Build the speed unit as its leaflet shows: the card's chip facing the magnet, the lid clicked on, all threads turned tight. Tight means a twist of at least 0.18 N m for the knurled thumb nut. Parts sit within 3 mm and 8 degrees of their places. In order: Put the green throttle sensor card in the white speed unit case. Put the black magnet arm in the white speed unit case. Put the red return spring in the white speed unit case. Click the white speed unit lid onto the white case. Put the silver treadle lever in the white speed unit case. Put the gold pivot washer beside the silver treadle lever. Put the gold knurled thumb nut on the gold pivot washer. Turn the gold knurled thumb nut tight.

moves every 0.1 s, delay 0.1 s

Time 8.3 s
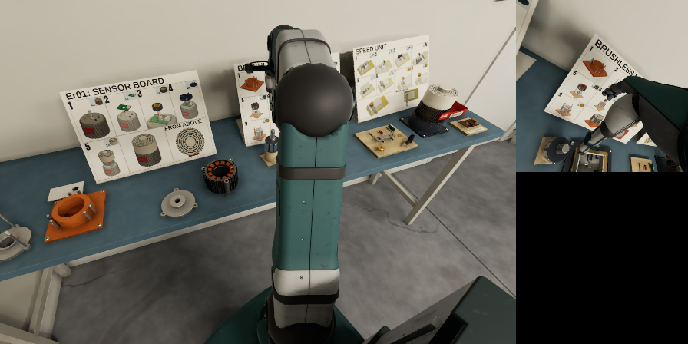C546 R512603435501600500497500600096t515488623i521606624m504606625e518540318 E464546

hold
E491500
E468501
E435502
E401503
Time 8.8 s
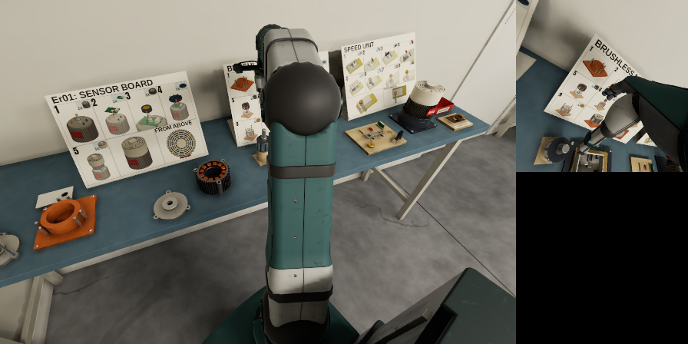C546 R498603435501600500490500600096t515488623i521606624m504606625e512540319 E460546

E376504
E364505
E366505
E382504
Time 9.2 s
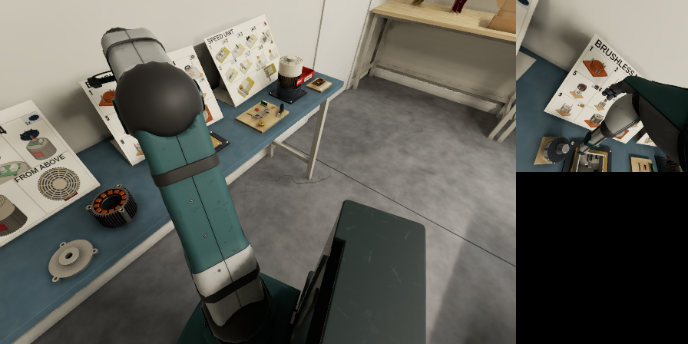C547 R397603407501600500442500582096t515488623i521606624m504606625e466539313 E430547

E411503
E447501
hold
hold
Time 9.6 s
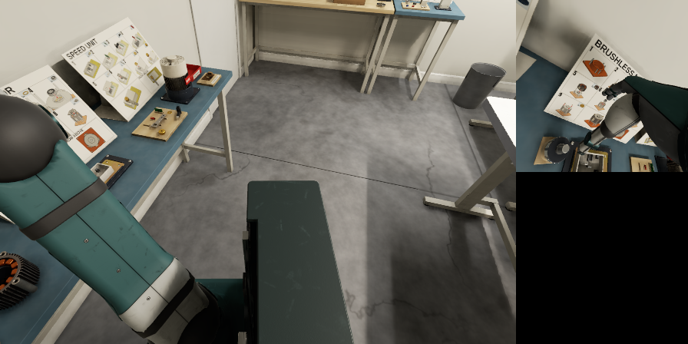C548 R340603357500600501417500555096t515488623i521606624m504606625e438539294 E409548

hold
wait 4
Ri499500500m500492500
Ri497500500m500470494
Ri495500500m501447474
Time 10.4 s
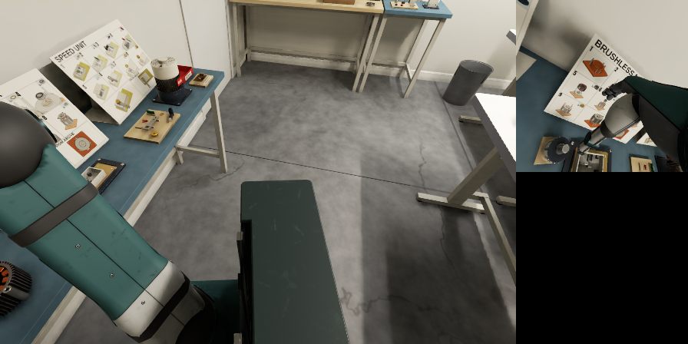C548 R338603354500600501416500554096t515488623i521606624m504605625e437539293 E408548

Ri495500500m502448453
Rm502469457
Rm501490474
hold
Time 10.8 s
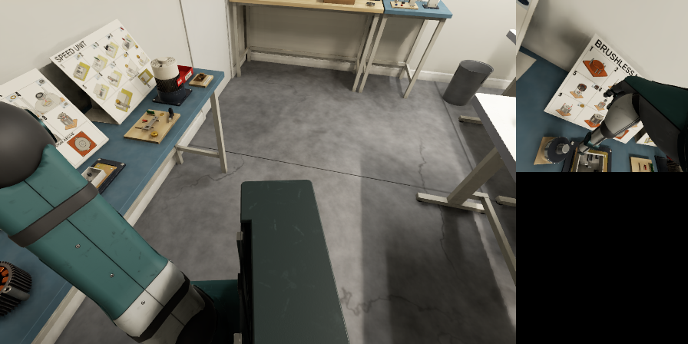C548 R338603354500600501416500554072t515488623i516605624m506545583e437539293 E408548

hold
hold
hold
R507502505501501502500t500511501i500484500
R515504510503503505500i500483498
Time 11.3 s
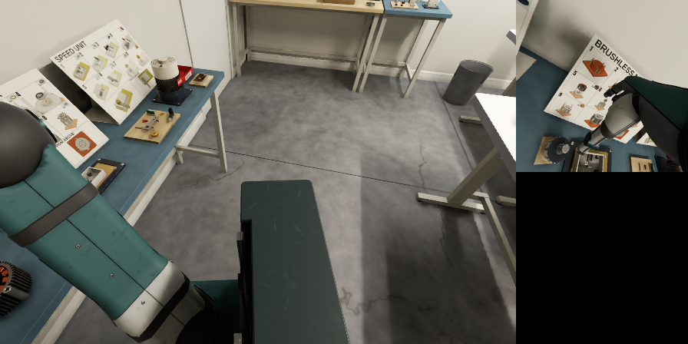C548 R338603354500600501416500554071t515488623i515605624m506543575e437539293 E408548

R527506518506506508500t500513500i500485495
R536508525508508511500t500510496i501486483
R542510530509509512500t500512490i501488486
R544511531510510512500t501513483i500497492
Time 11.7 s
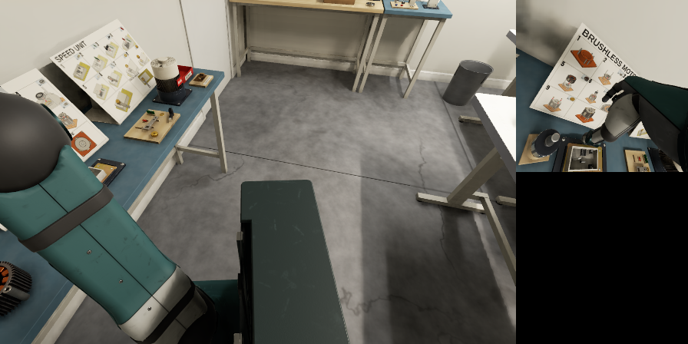C548 R347605362489599509421486560045t515503623i515583618m506543575e446535291 E408548

R544511531511510512500t501510486i500498497
R544512532512510511500t499503499i500498498m500500499
R544512532512510511500t499507503i501489495m500500497
R544512532512511510500t499500499i500498499m501500500
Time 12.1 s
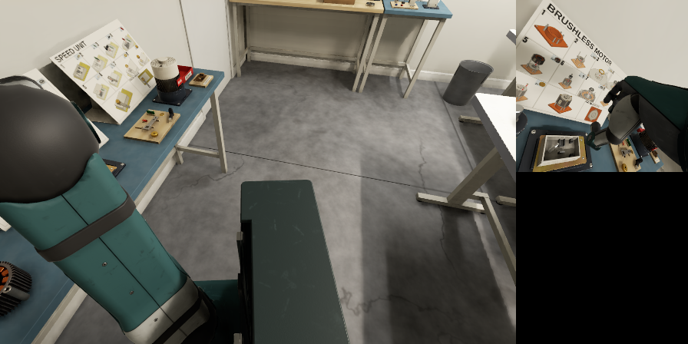C548 R365610375475593527435463566029t516516609i516576608m506543574e455533288 E408548

R544512531512510510500t501509495i501494499m500500499
R540512529512510509500t500498495i499505502m500500502
R531509523510507506500t500497500i500502501m500500501
R521506516507505503500t500497499i499505501m500500501
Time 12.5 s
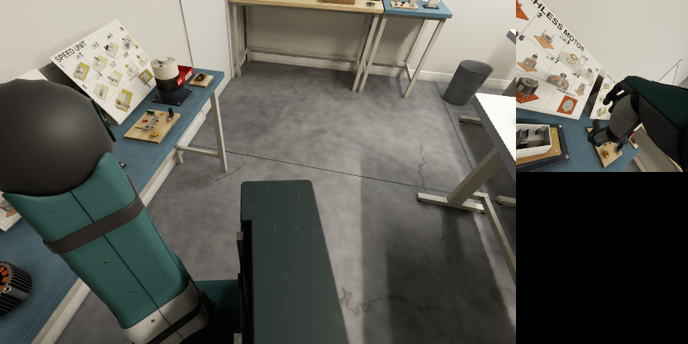C548 R382614388466582547452443567021t516521608i517571606m506543573e457533291 E408548

R511503508503503502500t500499499
R505501504
hold
hold
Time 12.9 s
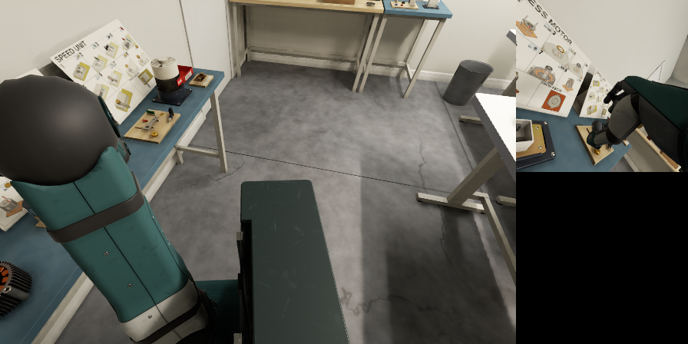C548 R388616392466578553458437565026t516518607i516576607m506543574e456534293 E408548

hold
B500500504
B500500512
B500500521
R499500499 B500500529
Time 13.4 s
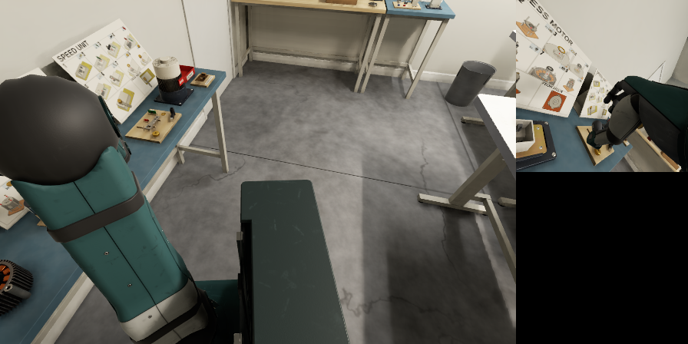C548 R388616393466578553458437565026t516518606i516576607m506543574e456534293 E408548

B500500537
B500500545
B500500552
B500500558
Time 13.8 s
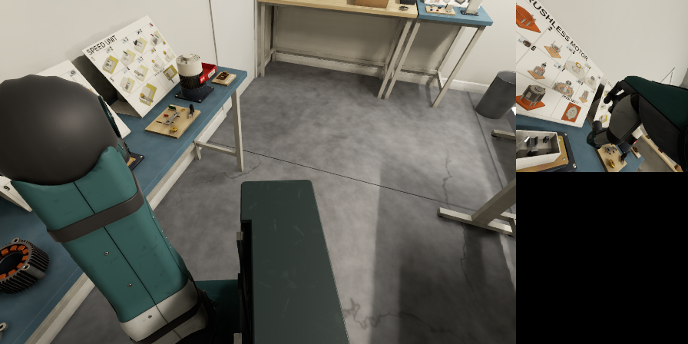C548 R388616392466578553458437565026t516518606i516576607m506543574e456534293 E408548

R499500499 B500500564
B500500569
B500500574
B500500577
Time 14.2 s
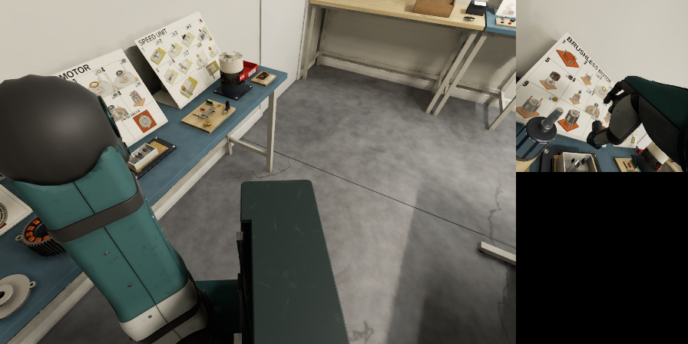C548 R387616392466578553458437565026t516518606i516576607m506543574e456534293 E408548

B500500580
B500500582
B500500583
B500500583
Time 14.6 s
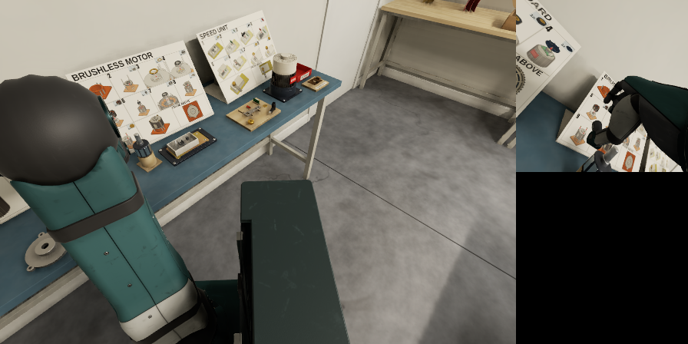C548 R387616392466578553458437565026t516518606i516576607m506543574e456534293 E408548

B500500583
B500500581
B500500579
B500500576
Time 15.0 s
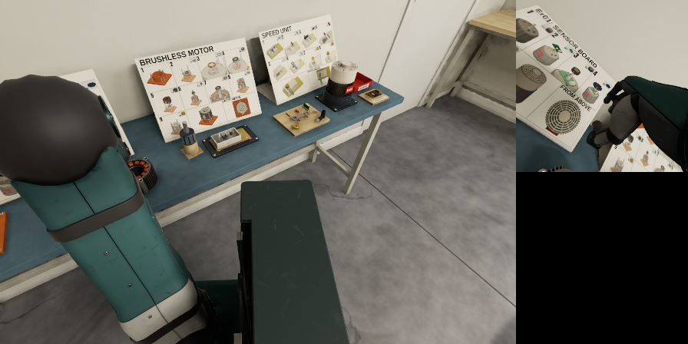C548 R387616392466578553458437565026t516518606i516576607m506543574e456534293 E408548

B500500572
B500500566
B500500560
B500500554
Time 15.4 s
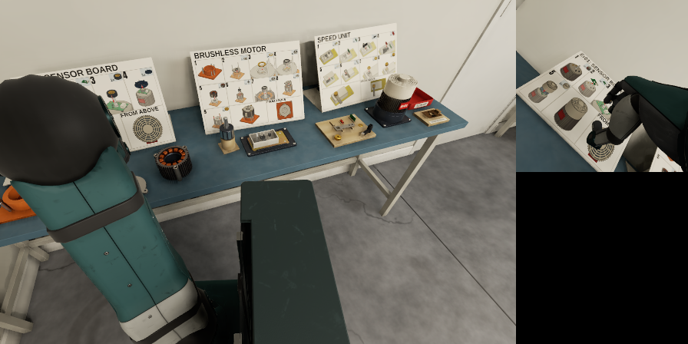C548 R388616392466578553458437565026t516518606i516576607m506543574e456534293 E408548

B500500548
R500499500 B500500540
B500500532
R500500501 B500500524
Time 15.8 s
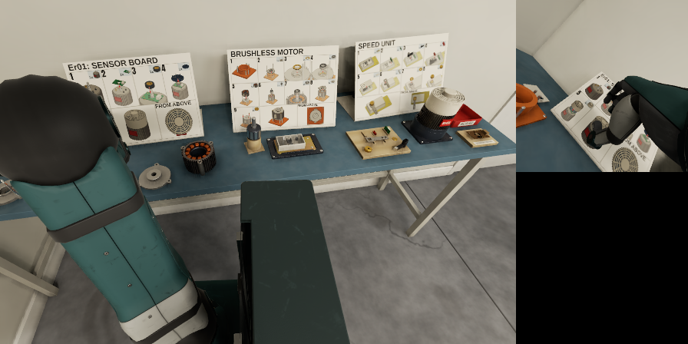C548 R388616392466578553458437565026t516518606i516576607m506543574e456533293 E408548

B500500515
R501500501 B500500507
B498500502
B493500499
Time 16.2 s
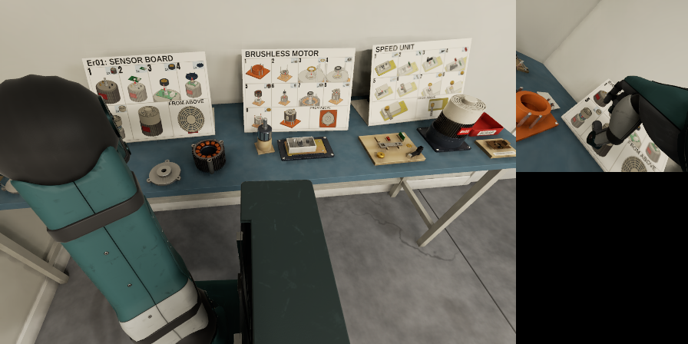C548 R388616393466578553458437565026t516518606i516576607m506543574e456534293 E408548

R500500499 B487500498
B480500498
B474500498
B469500497
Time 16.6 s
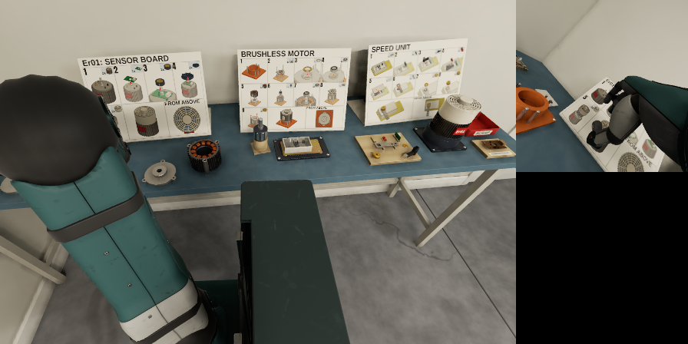C548 R388616393466578553458437565026t516518606i516576607m506543574e457534293 E408548

B464500497
B458500497
B453500497
B448500496
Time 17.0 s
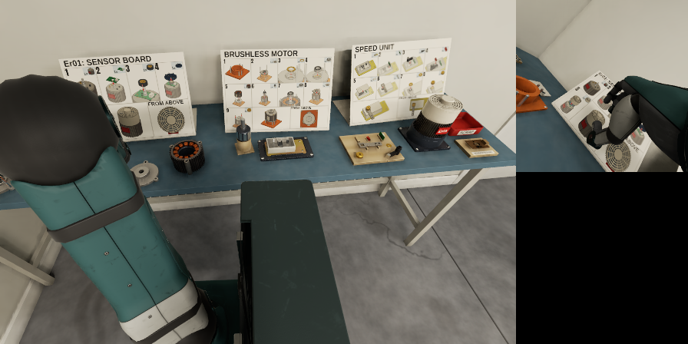C548 R388616393466578553458437565026t516518606i516576607m506543574e457534293 E408548

B444500495
B440500495
B437500495
B434500495
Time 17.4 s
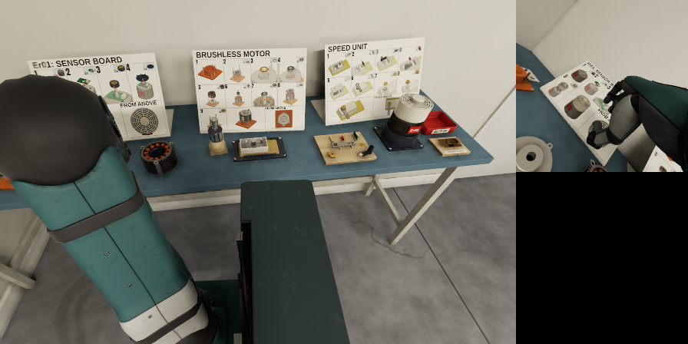C548 R388616393466578553458437565026t516518606i516576607m506543574e457534293 E408548

B431500495
B429500495
B427501495
B426501494
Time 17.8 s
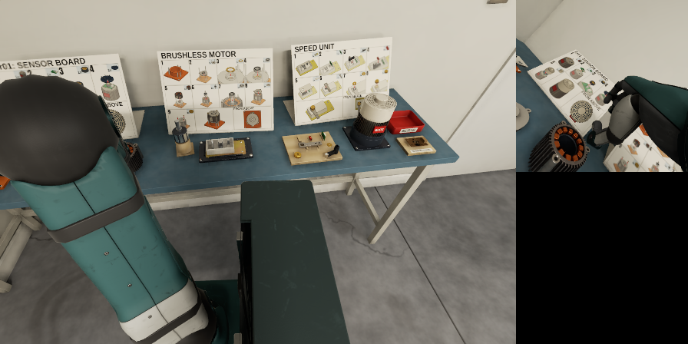C548 R388616393466578553458437565026t516518606i516576607m506543574e456534293 E408548

B425500496
B426500496
B426501495
B427501494
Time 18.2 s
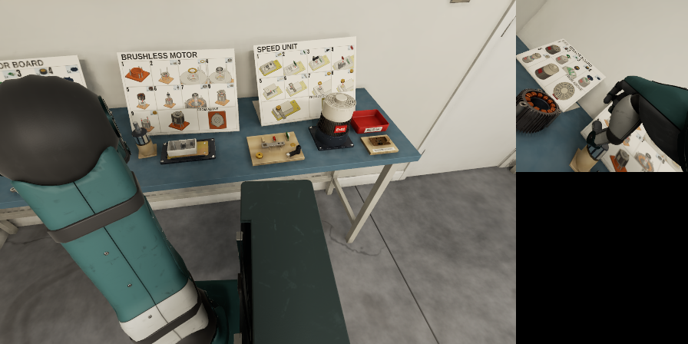C548 R388616393466578553458437565026t516518606i516576607m506543574e456533293 E408548

B429500496
B430500497
B433500495
B435500495
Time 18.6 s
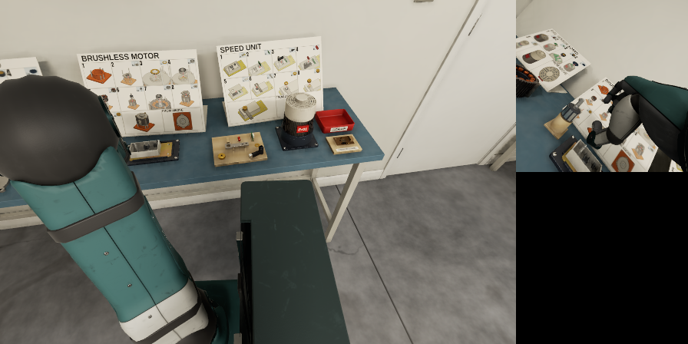C548 R388616393466578553458437565026t516518606i516576607m506543574e456533293 E408548

B438500495
B443500496
B447500496
B451500496
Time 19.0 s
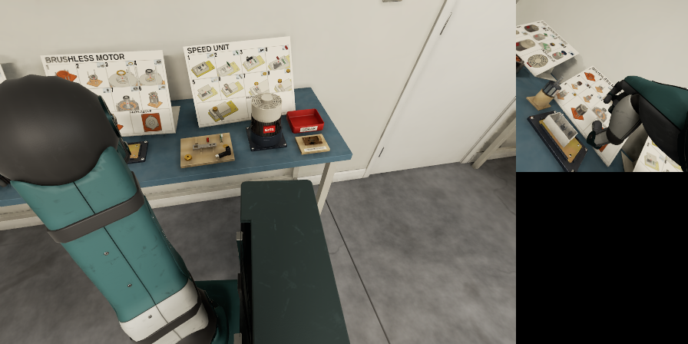C548 R388616393466578553458437565026t516518606i516576607m506543574e456533293 E408548

B456500496
B461500497
B467500498
B472500498
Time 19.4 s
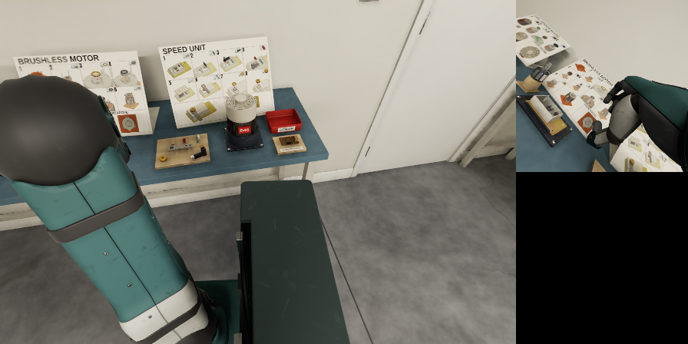C548 R388616392466578553458437565026t516518606i516576607m506543574e456533293 E408548

B478500498
B484500499
B490500500
hold
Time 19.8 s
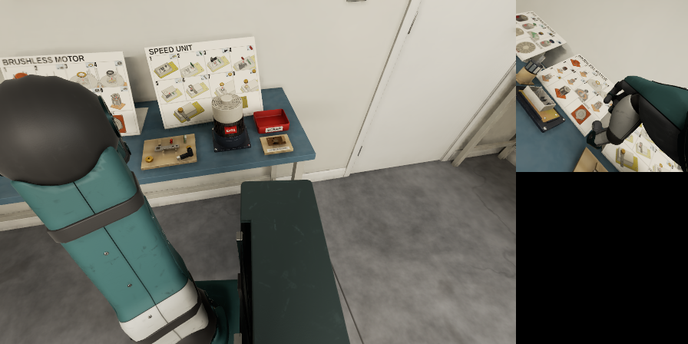C548 R388616392466578553458437565026t516518606i516576607m506543574e456533293 E408548

hold
hold
R506502505498502499500 B500500500
R514505511495503497500
